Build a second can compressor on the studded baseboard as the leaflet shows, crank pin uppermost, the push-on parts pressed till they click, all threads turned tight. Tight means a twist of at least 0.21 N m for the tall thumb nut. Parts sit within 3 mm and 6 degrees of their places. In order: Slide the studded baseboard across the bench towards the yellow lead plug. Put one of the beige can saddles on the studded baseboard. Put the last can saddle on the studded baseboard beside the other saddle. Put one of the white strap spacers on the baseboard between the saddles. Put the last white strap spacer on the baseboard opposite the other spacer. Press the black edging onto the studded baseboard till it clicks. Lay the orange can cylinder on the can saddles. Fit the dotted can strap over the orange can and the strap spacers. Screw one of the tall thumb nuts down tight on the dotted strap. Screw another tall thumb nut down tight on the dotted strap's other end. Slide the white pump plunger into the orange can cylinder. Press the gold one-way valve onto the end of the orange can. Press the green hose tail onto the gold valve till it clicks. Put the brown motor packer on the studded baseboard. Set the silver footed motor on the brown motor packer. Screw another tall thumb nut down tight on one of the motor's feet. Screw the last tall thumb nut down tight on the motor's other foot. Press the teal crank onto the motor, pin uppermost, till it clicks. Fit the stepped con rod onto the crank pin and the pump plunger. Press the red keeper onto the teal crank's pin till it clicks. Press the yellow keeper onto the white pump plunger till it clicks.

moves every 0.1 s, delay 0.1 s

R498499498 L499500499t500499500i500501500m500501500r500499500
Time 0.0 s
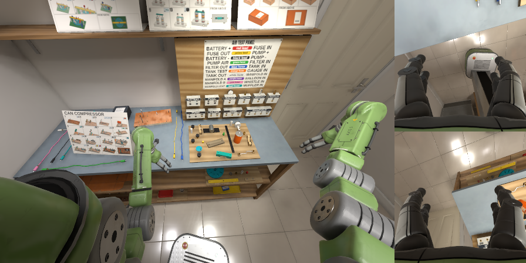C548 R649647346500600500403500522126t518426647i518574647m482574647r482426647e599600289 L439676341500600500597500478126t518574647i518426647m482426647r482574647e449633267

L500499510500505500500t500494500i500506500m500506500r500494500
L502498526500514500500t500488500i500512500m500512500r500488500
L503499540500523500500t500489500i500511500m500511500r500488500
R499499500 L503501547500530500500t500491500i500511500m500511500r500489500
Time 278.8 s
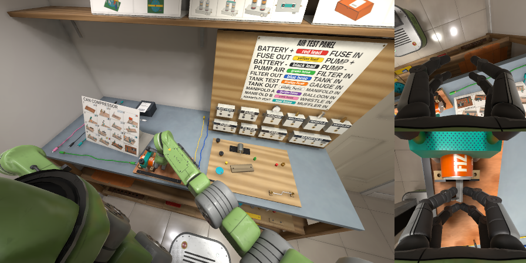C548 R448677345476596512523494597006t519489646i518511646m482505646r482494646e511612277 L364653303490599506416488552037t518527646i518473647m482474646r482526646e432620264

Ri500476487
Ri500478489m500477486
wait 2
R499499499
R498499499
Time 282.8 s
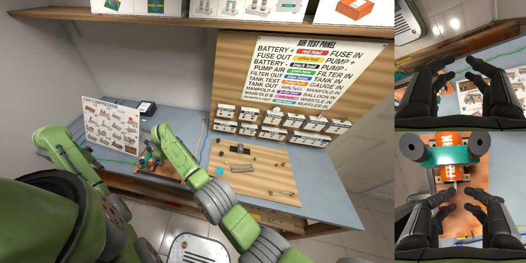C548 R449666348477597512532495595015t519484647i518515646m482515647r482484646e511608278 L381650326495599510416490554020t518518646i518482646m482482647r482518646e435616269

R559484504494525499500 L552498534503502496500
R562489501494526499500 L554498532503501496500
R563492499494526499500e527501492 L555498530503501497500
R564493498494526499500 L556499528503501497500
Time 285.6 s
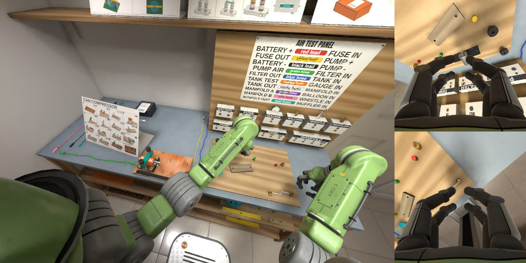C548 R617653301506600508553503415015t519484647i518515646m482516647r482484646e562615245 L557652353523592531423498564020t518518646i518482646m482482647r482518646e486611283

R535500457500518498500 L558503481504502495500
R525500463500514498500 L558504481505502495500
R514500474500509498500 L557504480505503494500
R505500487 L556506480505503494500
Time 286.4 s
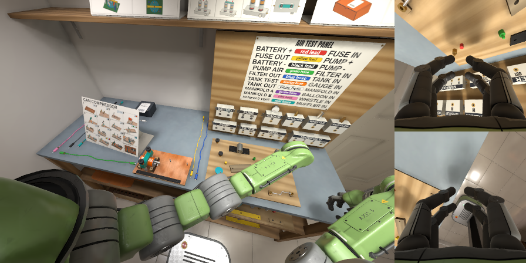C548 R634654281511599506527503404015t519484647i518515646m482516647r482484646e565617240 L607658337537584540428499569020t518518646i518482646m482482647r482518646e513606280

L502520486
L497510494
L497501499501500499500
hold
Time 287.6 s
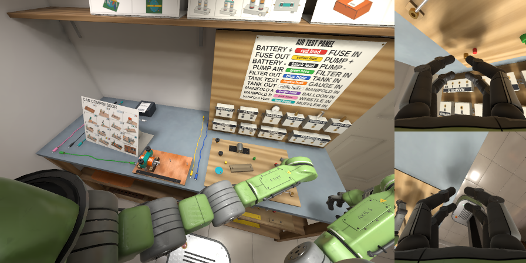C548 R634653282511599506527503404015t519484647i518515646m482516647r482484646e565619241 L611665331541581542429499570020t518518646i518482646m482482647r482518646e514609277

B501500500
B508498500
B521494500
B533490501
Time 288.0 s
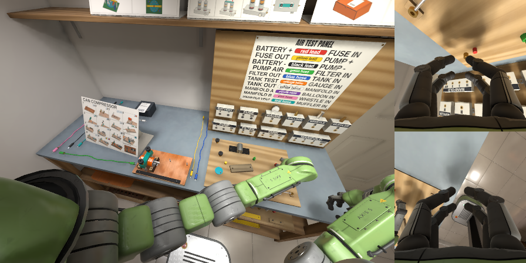C548 R634653282511599506527503404015t519484647i518515646m482516647r482484646e565619242 L612665332541581542429499570020t518518646i518482646m482482647r482518646e514609278

B538489501
L502504506 B535490501
B525492500
R496496496
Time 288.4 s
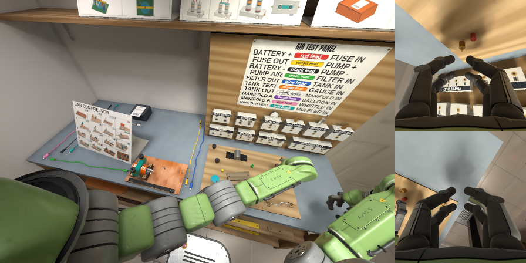C548 R634654281511599506527503404015t519484647i518515646m482516647r482484646e564619240 L611666331541581542429499570020t518518646i518482646m482482647r482518646e513609276

hold
hold
hold
hold
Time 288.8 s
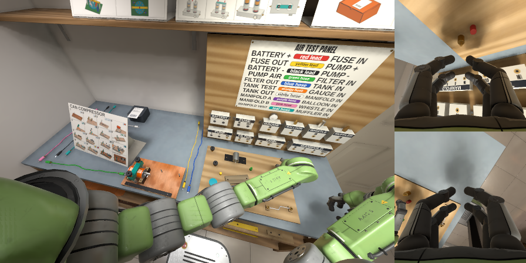C548 R633653281511599507527503404015t519484647i518515646m482516647r482484646e564619241 L611664331541581543429499570020t518518646i518482646m482482647r482518646e513610277

hold
hold
hold
hold
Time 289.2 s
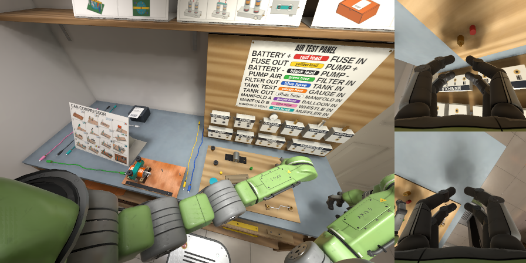C548 R634654281511599506527503404015t519484647i518515646m482516647r482484646e565619240 L611666331541581542429499570020t518518646i518482646m482482647r482518646e513609276

hold
hold
L500500501
L501502503
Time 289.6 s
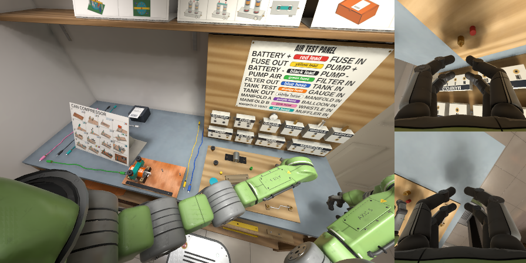C548 R634653282511599506527503404015t519484647i518515646m482516647r482484646e565619241 L612665332541581542429499570020t518518646i518482646m482482647r482518646e514609277

L500502502
L499500499500499499500
L498498498
hold
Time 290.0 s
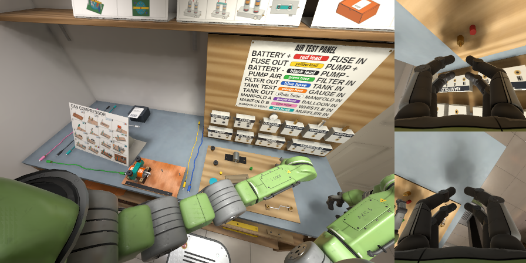C548 R634653281511599506527503404015t519484647i518515646m482516647r482484646e565619241 L612666332541581542428500570020t518518646i518482646m482482647r482518646e514609277

hold
hold
L497506497505500495500
L494513495511500489500
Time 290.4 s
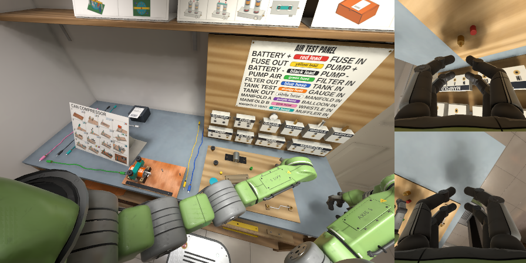C548 R634653282511599506527503404015t519484647i518515646m482516647r482484646e565619241 L612666332541581543428500570020t518518646i518482646m482482647r482518646e514609277

L491519493516500484500
L492517494519500482500
L496519497517500484500
L503516502513501487500
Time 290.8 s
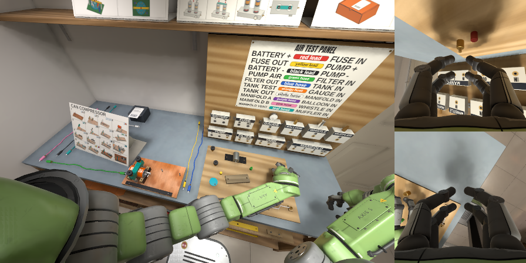C548 R634653282511599506527503404015t519484647i518515646m482516647r482484646e565619241 L610672331555562557428500569020t518518646i518482646m482482647r482518646e503625270

L508513505507501492500
L508509507
L505503505501500499500
hold
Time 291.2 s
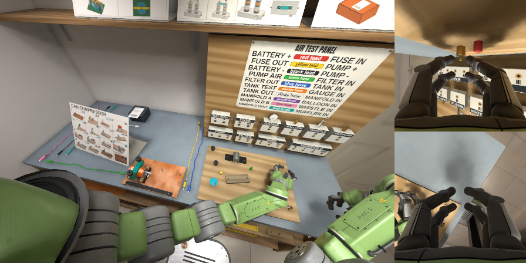C548 R634653282511599506527503404015t519484647i518515646m482516647r482484646e565619241 L613677333561548563428500570020t518518646i518482646m482482647r482518646e503629270

hold
hold
hold
hold
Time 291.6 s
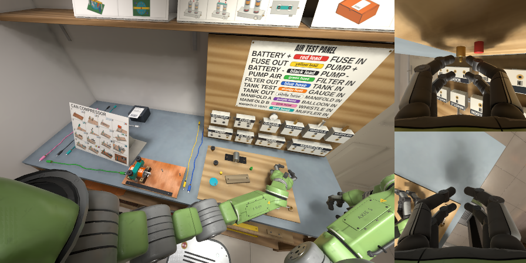C548 R634653282511599506527503404015t519484647i518515646m482516647r482484646e565619241 L613677334562547563428500570020t518518646i518482646m482482647r482518646e504628270

Lt500495500i500504500m500505500r500496500
hold
Lt500495500i500504500m500505500r500496500
Lt500495500i500504500m500505500r500496500
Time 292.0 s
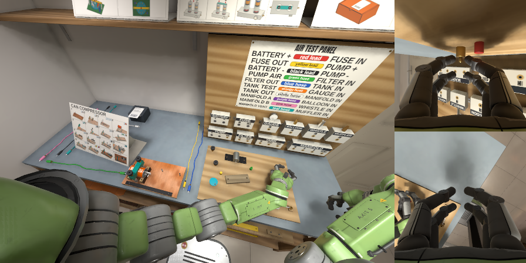C548 R634653282511599506527503404015t519484647i518515646m482516647r482484646e565619241 L613678333561547563428500570014t518514646i518484646m482485647r482516646e503628270

L498499499t500501500i500500501m500505500r500496500
Lt500501500i500499500m500505500r500496500
Lm500505500r500496500
Lm500505500r500496500
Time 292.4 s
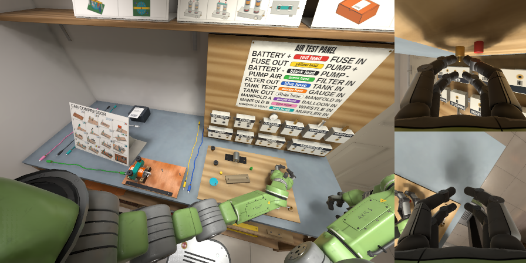C548 R634653282511599506527503404015t519484647i518515646m482516647r482484646e565619241 L613677334562547563428500570012t518513647i518485647m482491647r482511646e504629270

Lr500495500
Lr500495500
Lt500497499i500504499m500504498r500497499
Lt500494498i500509497m500509496r500493496
Lt500495498i500507497m500508496r500495496
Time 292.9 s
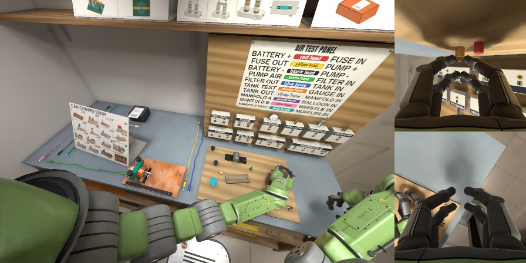C548 R634653282511599506527503404015t519484647i518515646m482516647r482484646e565619241 L613678334561547563428500570012t518513647i518485647m482494647r482507647e503629270

Lt500495498i500507498r500494497
Li500506498m500508496r500493497
Lt500496499i500506498m500509496r500491497
Lt500495498i500508497m500511495r500490496
Lt500492497i500512495m500515493r500485493
Lt500491496i500514494m500517491r500483492
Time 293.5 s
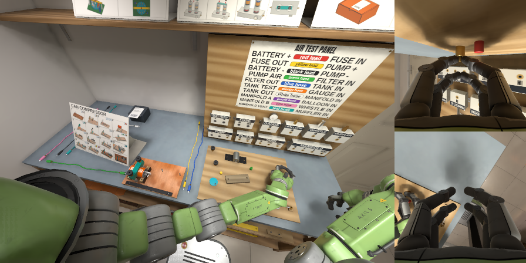C548 R634653282511599506527503404015t519484647i518515646m482516647r482484646e565619241 L613677334562547563428500570004t518509645i518489645m482496646r482507646e504628270

Lt500491495i500515493m500518490r500482491
Lt500491496i500516493
hold
hold
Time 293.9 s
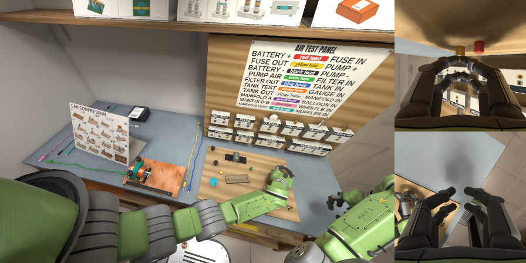C548 R634653282511599506527503404015t519484647i518515646m482516647r482484646e565619241 L613677334562547563428500570002t518508645i518489645m482496646r482507646e503628270

Rt500506500i500496500m500495500r500505500 L499485499
L498468500
Rt500506500i500496500m500495500r500505500 L497450502499500499500
Rt500506500i500496500m500494500r500505500 L492445504497499498500
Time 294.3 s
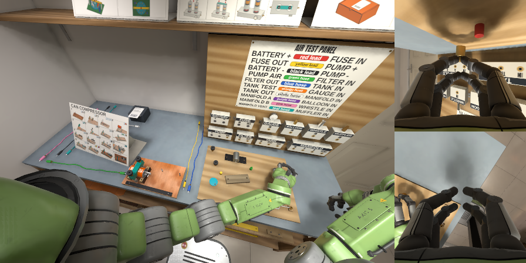C548 R634653282511599506527503404007t519490647i518512646m482512647r482488647e565619241 L613669333562548563428500570002t518508645i518490645m482496646r482507646e502628269

Rt500506500i500496500m500495500r500505500 L474454511491496496500
R497499502i500496500m500494500r500505500 L455471518485494493500
R491499514i500495500r500505500 L443484521482493492500
R483498528500499500500i500495500 L440489522482493492500
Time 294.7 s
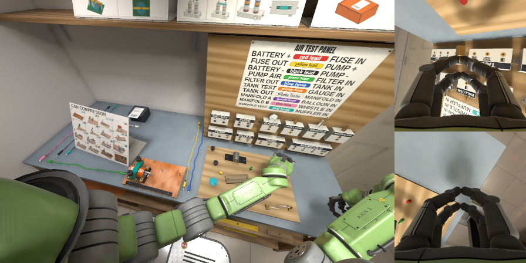C548 R633653283511599506527503404000t519495647i518509647m482507647r482492647e565619241 L600653339562552559425516564002t518508645i518490645m482496646r482507646e493628271

R472498538499498500500t500505497i500493497m500492496r500507497 L439492522482492492500
R462499541499498501500t500504498i500496498m500494497r500504498 L439494522482491493500
R456499541500497501500r500504498 L439496522482491494500
R453499539500497501500t500504498i500495497m500493497r500506497 L438497521482491494500
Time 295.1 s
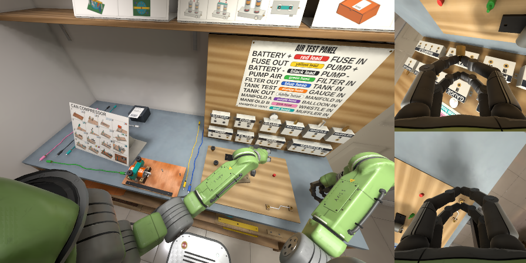C548 R621653298510599505529502404000t519495647i518508647m482506647r482493647e564619245 L575650347562560551422540548002t518508645i518490645m482496646r482507646e478631271

R451499536500498501500 L438497520483491495500
R449499533500498501500 L438497520484491495500
R448500531500498501500i500495498m500494497 L438498520484491496500
R447500530500498501500 L437499518484491496500
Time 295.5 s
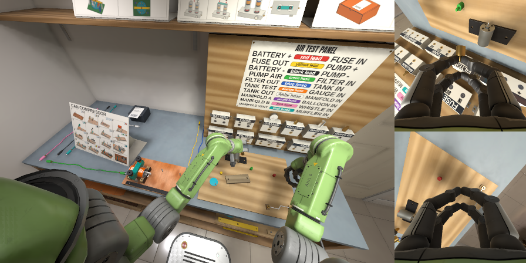C548 R601653314509599504533501406000t519496647i518508646m482506647r482493647e559619249 L550650355561566543421555527001t518508645i518491645m482496646r482507646e467631271

R445500527500498502500 L437499516484491497500
R444501524500498502500r500505497 L436500515485491497500
R443501522500497502500 L436500513485490498500
R442500520t500503498m500495497 L435499511485490498500
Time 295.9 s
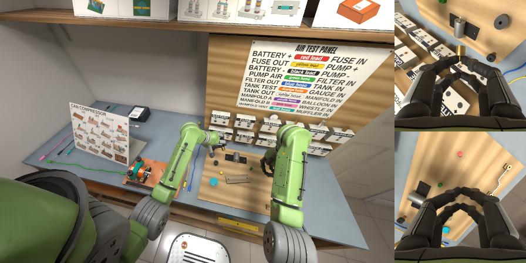C548 R578654325508600504535501406000t519496646i518508646m482505647r482493646e554619253 L524649362560572536422563504001t518508645i518491645m482496646r482507646e460629271

R441501516500498502500i500495498m500495498r500505498e486497510 L435500508485490498500e493495505
R441501514500498502500 L435500506486490498500
R441501512500497501500e485495509 L435500504486491499500e493496506
R440502509500497501500t500503499m500495498 L436501502485491499500
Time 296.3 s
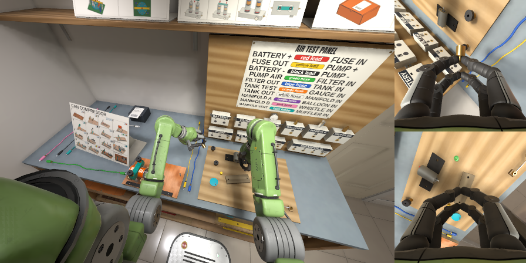C548 R553654332507600503538500408000t519495646i518508646m482506647r482493646e549619257 L497650365558576529426564481001t518508645i518491645m482496646r482507646e454626273

R440502507500498502500i500496498 L435501501485490500500
R440503504500498502500 L435500499485489500500
R440502502500498502500r500504498 L435501496485489500500
R440503500500497502500m500496498 L436501494485489501500
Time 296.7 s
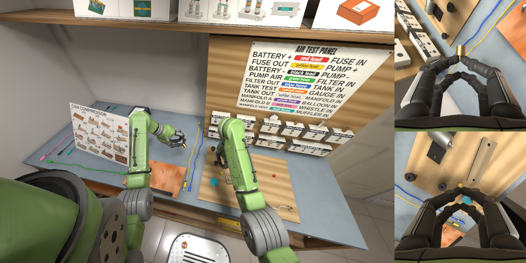C548 R527656335506600502542500409000t519495646i518508646m482506647r482493646e541618262 L471650364556580520431559458001t518508645i518491645m482496646r482507646e448622277

R440504497500497502500 L436501492485488501500
R441505495500497502500 L437501491485488501500
R441506493500498502500 L437502489485488502500
R441507491500498502500t500502498 L437502487485487503500
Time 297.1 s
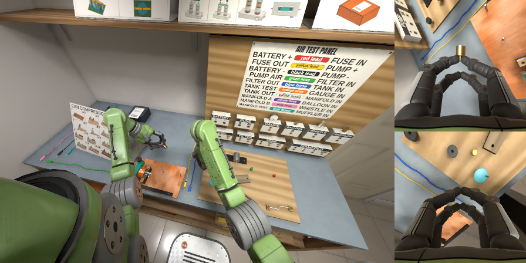C548 R502658334504600502545500411000t519495646i518508646m482506646r482493646e532619266 L444651361553584512440548436001t518508645i518491645m482496646r482507646e440614282

R443509489499497502500 L438502486485487503500
R444512486499497503500 L439503485485487503500
R447518483500497503500 L439504484485487504500
R453524481500497502500t500503499 L439505482485487504500
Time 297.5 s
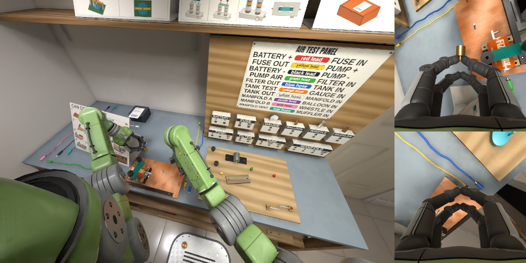C548 R477663329503600500548499413000t519495646i518508646m482506646r482493646e521621268 L418653355550587503452530418001t518508645i518491645m482496646r482507646e430606287

R471532478500498502500 L439506480486487504500
R488536478500498502500e500515492 L441508479486487505500e468496511
R499534485 L446514477487487506500
R502525494501500502500e505508494 L456522475489489506500
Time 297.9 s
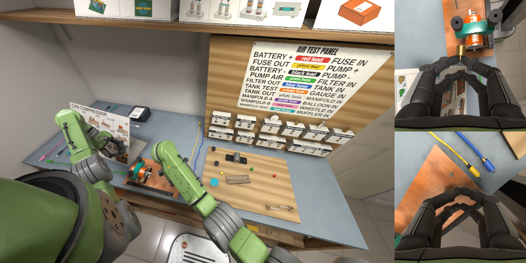C548 R466677321502600499552499414000t519495646i518508646m482506646r482493646e517626265 L393657347546589494467510406001t518508645i518491645m482496646r482507646e418600292

R502517499e503504497 L484535478492492504500
R502510500i500497499 L511544484
R502506499m500497498r500503498 L523541490
R503507499t500509496i500488494m500487494r500512494 L520530494t501494497i499509496m500513494r500487494e514522492
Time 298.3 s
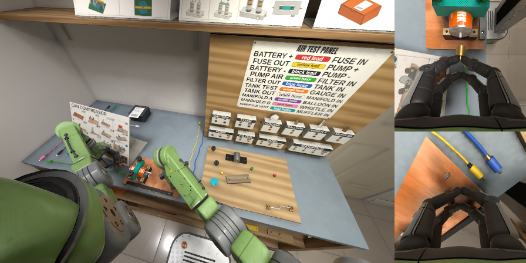C548 R466682321500600500551500414000t519495646i518508646m482506646r482493646e518628264 L389671340543589490476500403002t518508645i518491645m482496646r482507646e415609291

R503508499t500515492i500479489m500478488r500522488 L511516497t501497499i499505498m500509497r500492497e507509496
Rt500517491i500476487m500475486r500525486 L504506499i499505498e502502499
Rt500517491i500476487 Lt500497499i499505498m500509496
L500499499i499505498
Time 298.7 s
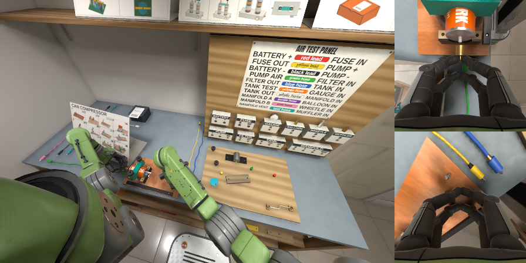C548 R466682321500600501551501414000t518497645i518507645m482505645r482495645e518628264 L393678339543590490476500403003t519509646i518490645m482496647r482507647e418615289

Ri500476487m500475486r500524487 Li499505498r500491496
Li499505498m500509496
L502499499
Ri500475487m500474486r500525486
hold
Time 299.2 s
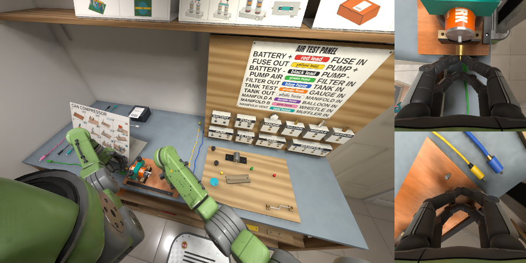C548 R466682321500600501551501414000t518497645i518507645m482505645r482495645e518628264 L393678339543590490476500403003t519509646i518490645m482496647r482507647e418614289

hold
R503509498t500517491
R503511498
R503514498
R503516498
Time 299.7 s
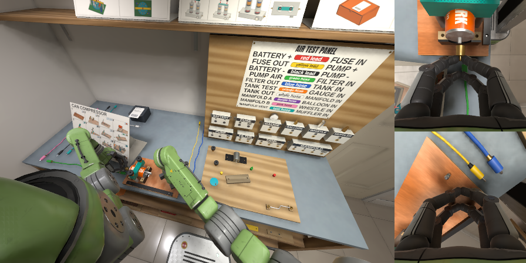C548 R466682322499600501551501414000t518497645i518506645m482504645r482495645e518628264 L393678339543590490476500403003t519509646i518490646m482496647r482507647e418615289

hold
L500500501
R503517498
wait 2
L501500501499500499500
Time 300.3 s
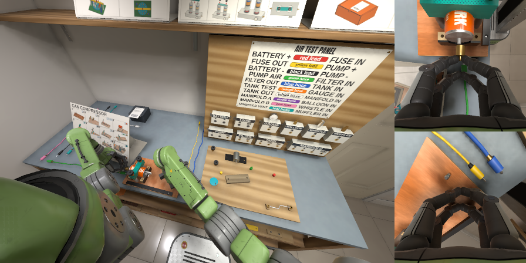C548 R465682322499600502551502414000t518497645i518506645m482504645r482495645e517628265 L392677339543590490476501403003t519509646i518490646m482496647r482507647e418615290

R503518498 L502500501499500497500
L503500501499500497500
L503500501
L503501501
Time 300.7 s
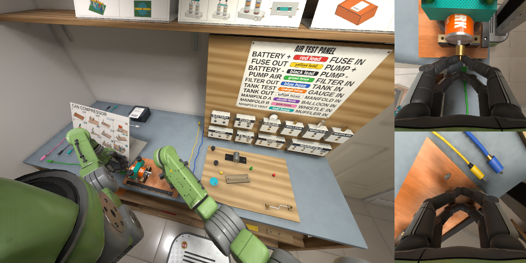C548 R465682322499600502551502414000t518497645i518507645m482504645r482495645e517628265 L393677339545588489476500403003t519509646i518490646m482496647r482507647e417614291

L502501501
L502501501
L502502501
Lt500495498i500507497m500510495r500490495
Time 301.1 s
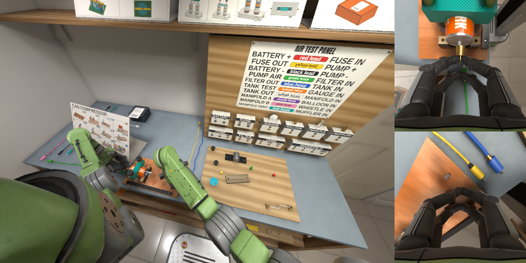C548 R465682322499600502551502414000t518497645i518507645m482504645r482495645e517628265 L394677339545588489476500403003t519509646i518490646m482496647r482507647e417614290

L502502501t500494497i500509496m500512494r500488494
L503501501t500493497i500510496m500514493r500486494
L504501500t500492497i500512495m500516492r500484493
L500502501t500491496i500514493m500517491r500483492
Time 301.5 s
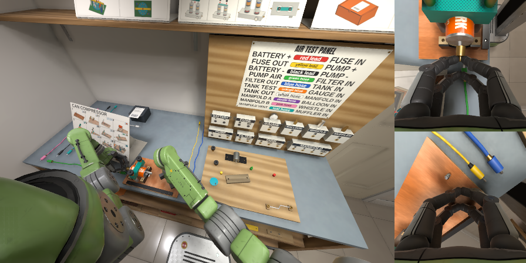C548 R465682322499600501551502414000t518497645i518507645m482504645r482495645e517628265 L395677339545588489476500403002t518508645i518490645m482496647r482507646e418614290

hold
hold
hold
hold
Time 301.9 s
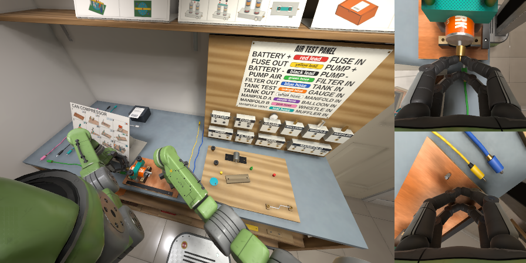C548 R465682322499600502551502414000t519497645i518507645m482504645r482495645e517628265 L394677339545588489476500403002t518508645i518490645m482496647r482507646e417614290

hold
L498501502t500490496i500516493m500519490r500481491
L497501503
L497501502t500492496i500513494m500516491r500484492
Lt501496498i500508496m500511495r500490495
